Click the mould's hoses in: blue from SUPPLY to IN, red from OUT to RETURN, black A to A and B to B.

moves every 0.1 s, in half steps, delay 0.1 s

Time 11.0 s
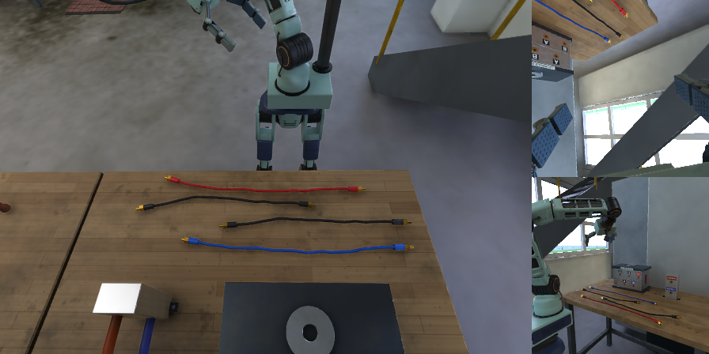C558 R486591415570554453549511586138e488569518

hold
B501498500
B503493500
B507487500
B511481500
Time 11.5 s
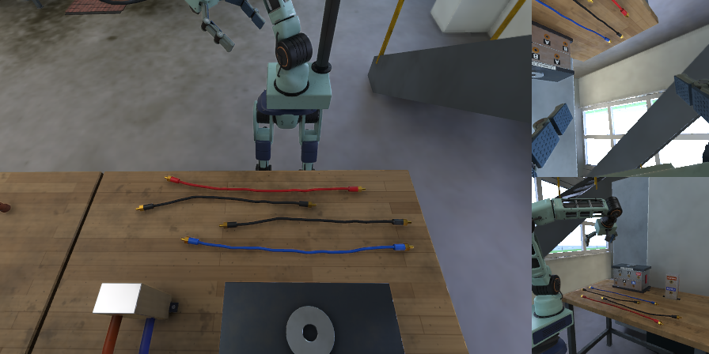C558 R483591414570554453549512586138e485569517

B514475500
B515471500
B517467500
B518466500
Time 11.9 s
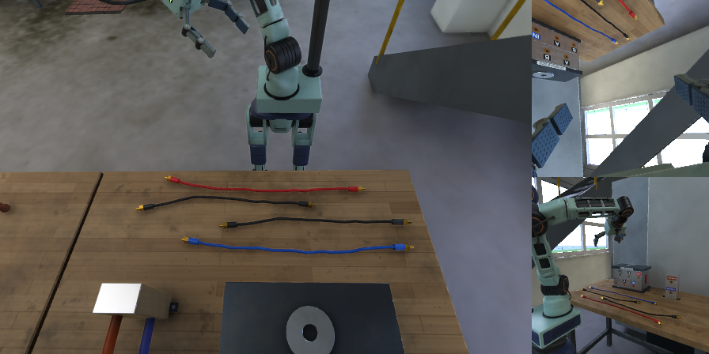C558 R471591408570554453549511586138e473569510

B518466500
B517467500
B516469500
B514473500
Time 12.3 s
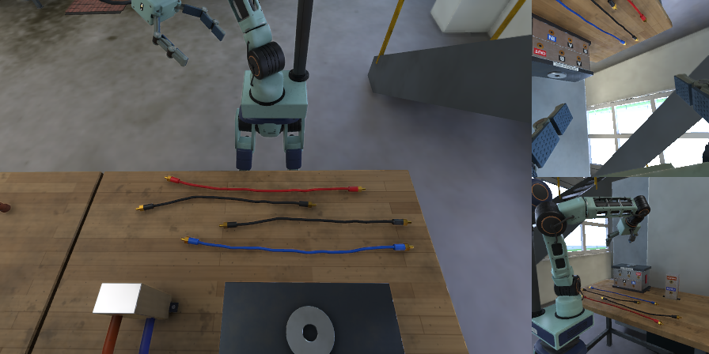C558 R456591401570554453549511586138e458569503

B512477500
B510483500
B506490500
B502496500
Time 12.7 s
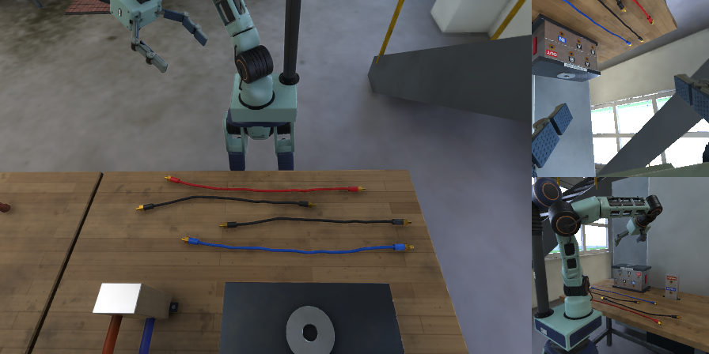C558 R448591397570554453549511586138e451569499

hold
hold
hold
hold
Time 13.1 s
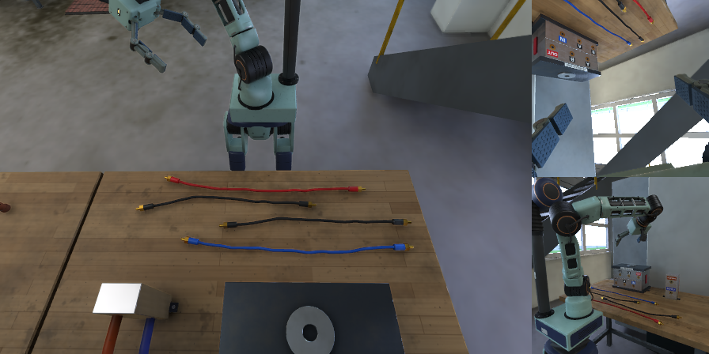C558 R448591397570554453549511586138e450569499

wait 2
R501500498502500501500
R501504496504502505500
R502508489505502510500
R504510486508504517500
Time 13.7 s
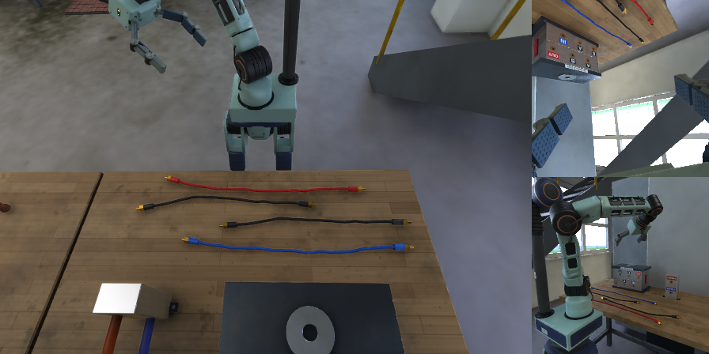C558 R448592396568557453550511586138e451568498

R504514479512504522500
R505518474516506527500
R502524468518508531500
R501528465520508535500
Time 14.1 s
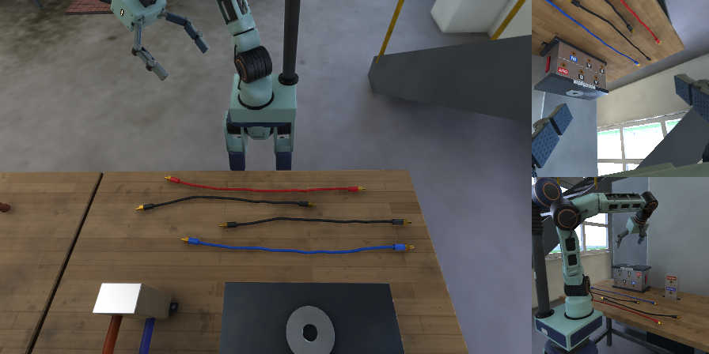C558 R449595391555572457551511585138e459562491

R497530460522508540500
R493534455524508544500
R489538450525506545500
R487540444524506547500
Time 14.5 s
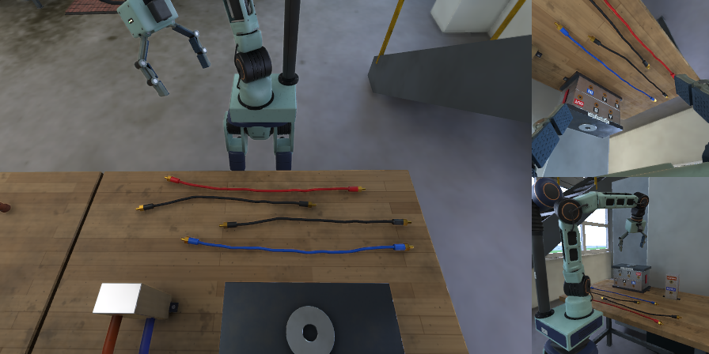C558 R448602382527591470552512584138e470556476

R484544440524504547500
R481548438526502548500
R479552434524500547500
R479556429523498546500e544506395
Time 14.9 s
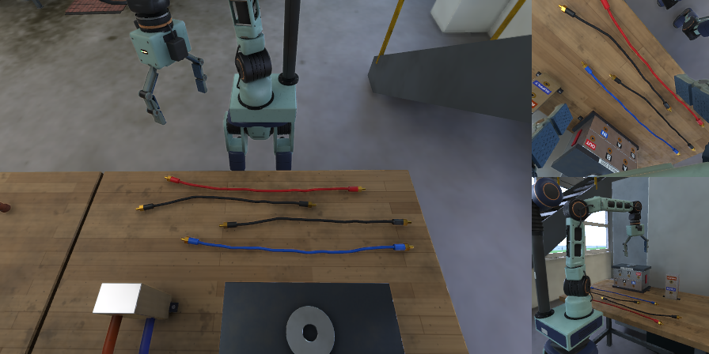C558 R444612368492599489550513586138e481554455

R482562429522496543500e534514396
R479570429522494540500e524522397
R483576427519490536500e519530400
R485578431518488531500e513534406
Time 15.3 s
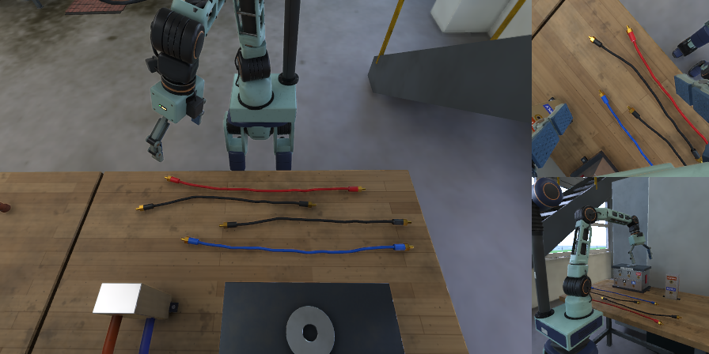C558 R439626353462592506542512590138e487559431

R486582436516486527500e507538412
R489584440514486523500e502540420
R492584447512486518500e499542428
R496582452510486514500e495542437
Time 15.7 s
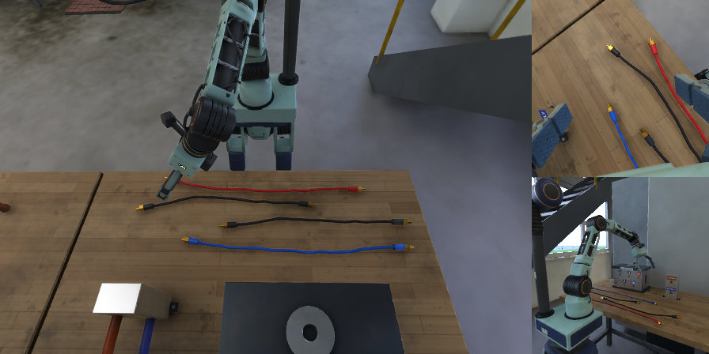C558 R437642340446583512533508594138e488566416

R498578458508488510500e493540445
R498570466507490507500e492536454
R499562473506490506500e492532461
R501554479504492505500e492526471
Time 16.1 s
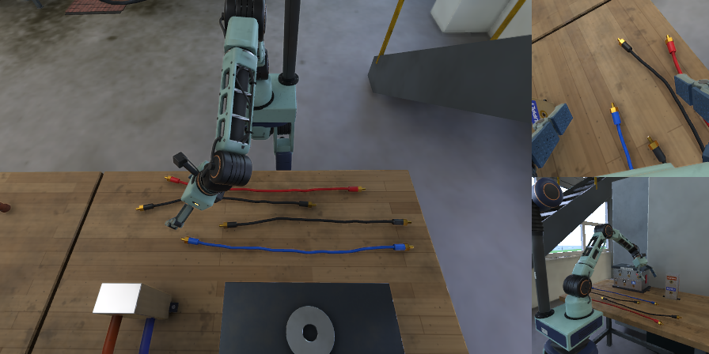C558 R436661330437577514524502597138e486577400

R503542485503494502500e493520478
R502528489e494512487
R499514494500498500500
hold
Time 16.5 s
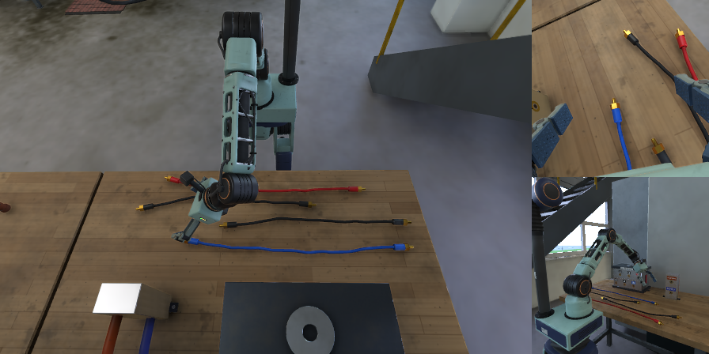C558 R436669326435575513520500598138e485580396

hold
hold
hold
R499504490500500500460
R500512478500500500460
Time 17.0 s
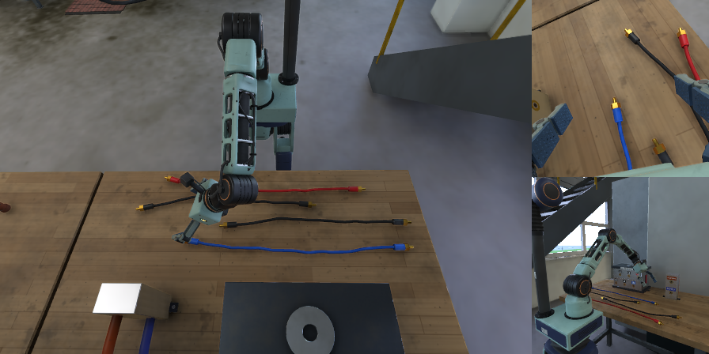C558 R436669326435575513520500598138e485580397

R500536471500500500460
R500556471500500500460
R500572481500498500460
R501578491500498500460
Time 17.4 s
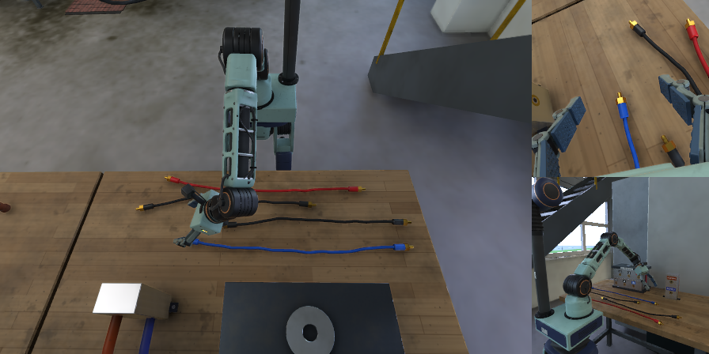C558 R436679320435575513520500598092e485589389

R501570496500500500460
R499554497498500499466
R500536500
R502522501
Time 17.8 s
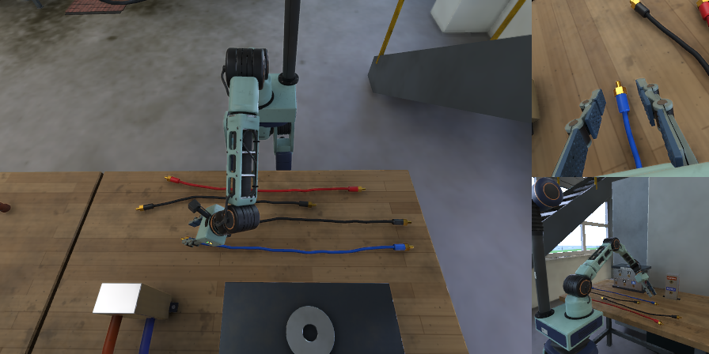C558 R436692319436575513520499598041e485594385

R500510500
hold
hold
hold
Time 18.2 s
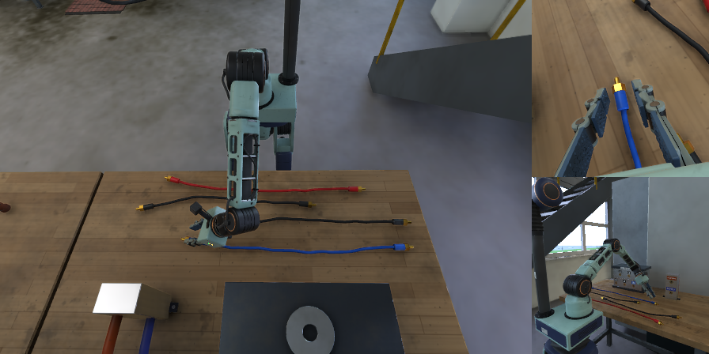C558 R436695319436575513519500598036e485596385

R501508498
R499520494
R497532493
R497540493e492524487
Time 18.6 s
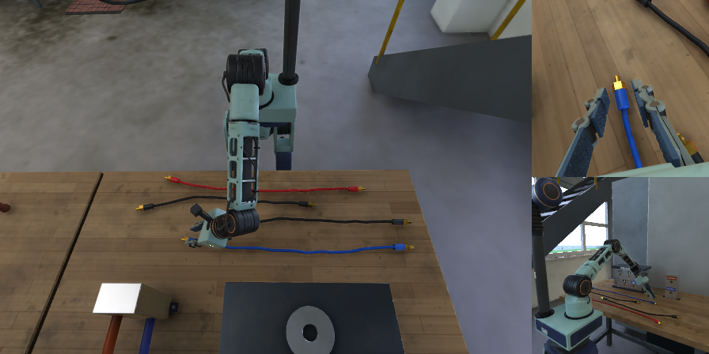C558 R436697319436576513519500598036e485597384

R499536494
R499528497
R500518500498498499500
R500510500
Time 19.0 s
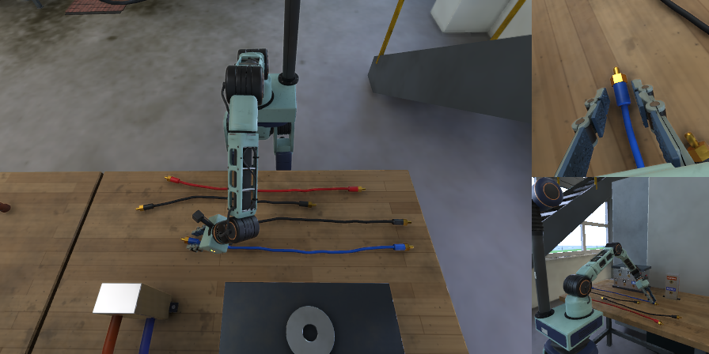C558 R436705318436576513519500598036e484602381

R500502500
hold
hold
R500500500500500500464
R500500500
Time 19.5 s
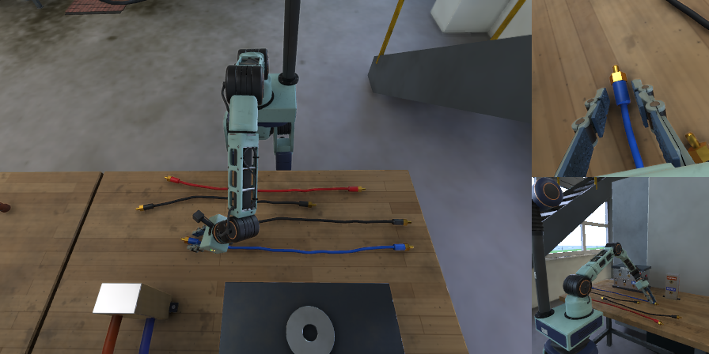C558 R436705318436576512519500598036e484602381

hold
hold
hold
hold
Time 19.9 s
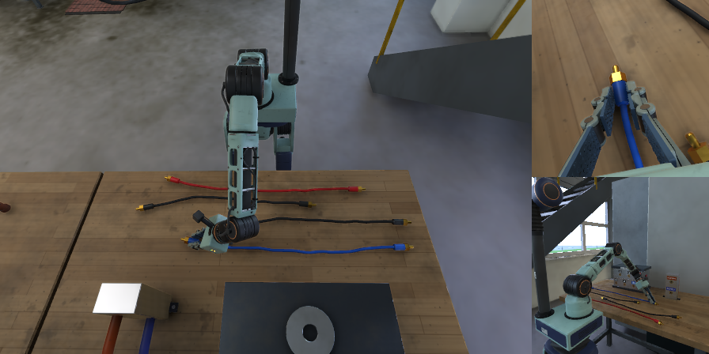C558 R436705318436576512519500598019e484602381

hold
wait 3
R500498500
R500486500
R498472499
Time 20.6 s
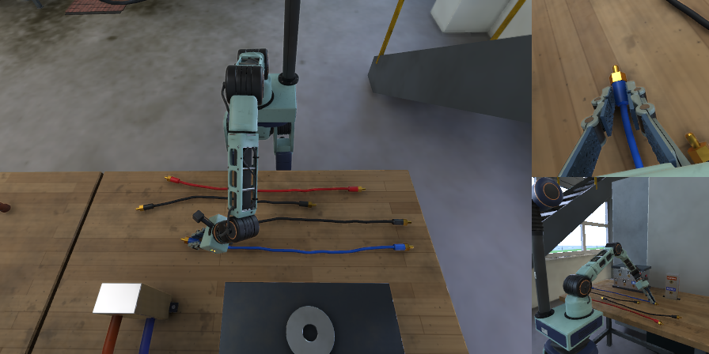C558 R436705318436576512519500598019e484602381

R492452497500492500500
R485438493500484500500
R484446492501476498500
R482464491501468498500
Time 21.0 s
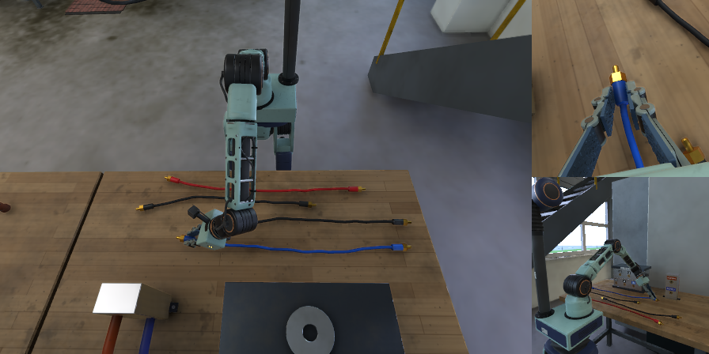C558 R433694317435576506510500599019e483592387

R482476491500464500500
R480480490500462500500
R479484489500462500500
R479488489500464500500
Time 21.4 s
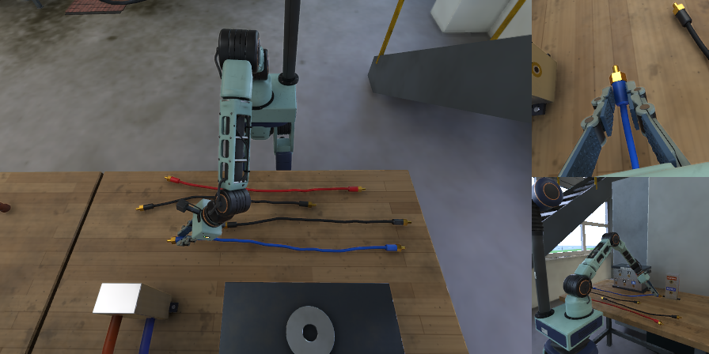C558 R430689315436576491486500599019e482585392

R479490489500464500500
R478492490500464500500e475476527
R476494489500464500500
R476496489500464500500
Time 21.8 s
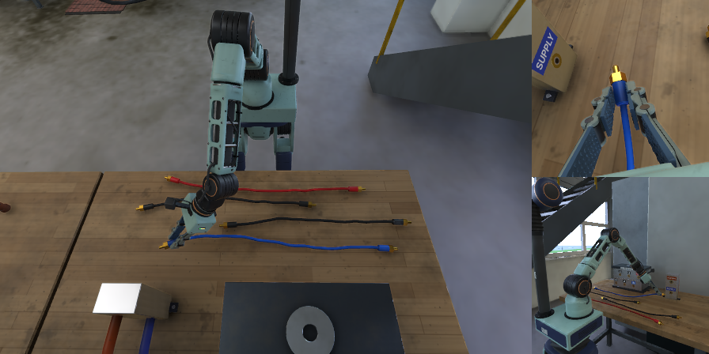C558 R424687312441576472456500590019e477578400

R477498488501464498500
R477498488499464497500
R476500489498464499500
R475500491500462500500
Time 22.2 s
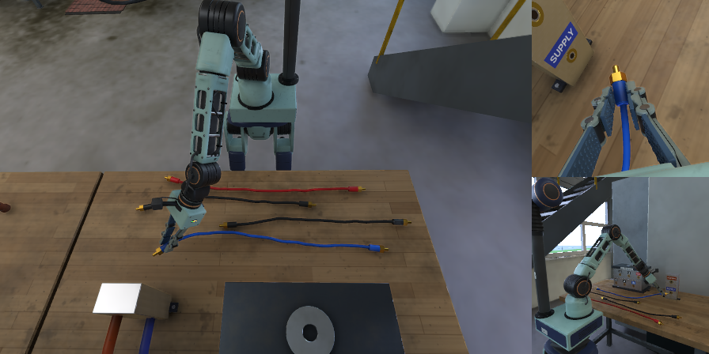C558 R419686310452576457433500575019e471575404

R476500494500462500500
R474502495500464500500
R478508497501464498500
R480512501499464497500
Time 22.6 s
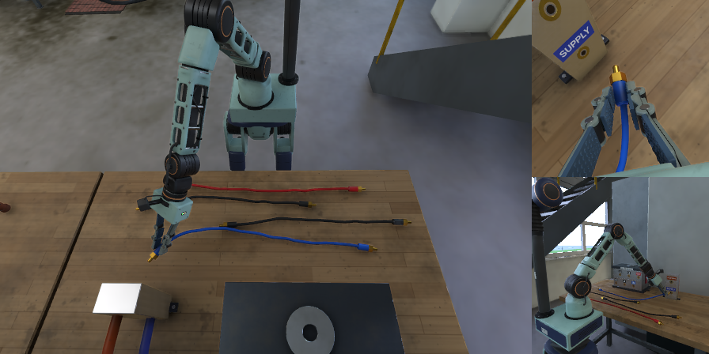C558 R414687308465576445415499553019e459575408

R485514509498464499500
R494518513500462500500
R501520503501462498500
R498518489499462497500
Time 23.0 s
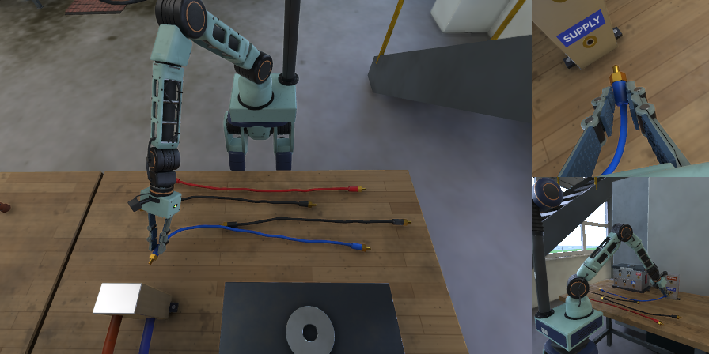C558 R412691310482577438404499527019e435581419

R499510473497466498500
R502504461498468499500
R502502453498478499500
R500502452497490501500
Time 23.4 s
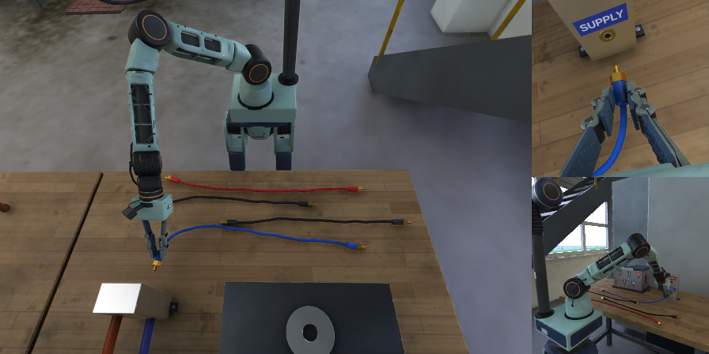C558 R411693305496577436400500505019e415597426

R503502462
R503500473
R499500490500500500500
R501500498
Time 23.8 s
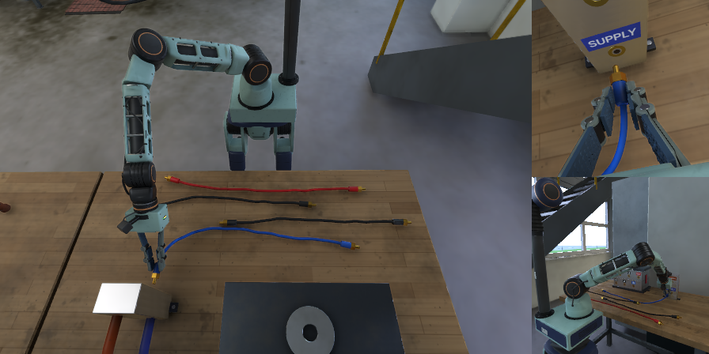C558 R411693296499576435400500501019e413605422

hold
hold
R495498497
R491496492502498501500
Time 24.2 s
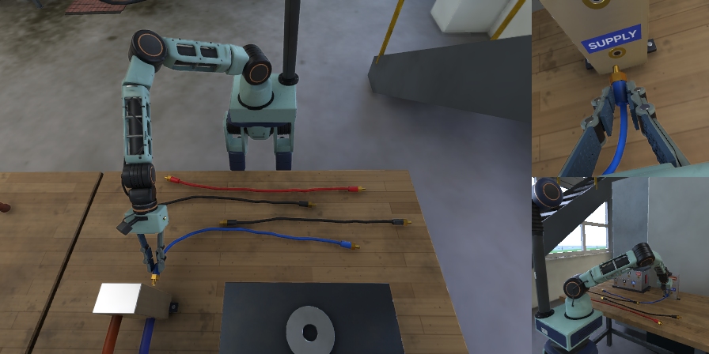C558 R411693296499576435400500501019e413605422

R490496486
R494498484501498498500
R496498483
R498498484
